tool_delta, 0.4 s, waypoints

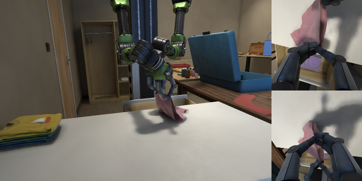R 135 218 762, 19 98 9, -95 21 -22, 0, tips 0 -7 144, 12 4 145, -12 2 146. L 109 219 876, 21 97 -10, -94 18 -28, 0, tips 0 4 141, 12 -7 145, -12 -6 144. Base. Camera 1149, -1 24 97, 100 4 0

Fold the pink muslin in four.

R505547525501500499500t500521488i500485492m500481490 L496548526501500500500t500487493i500513494m500512494 B499499500
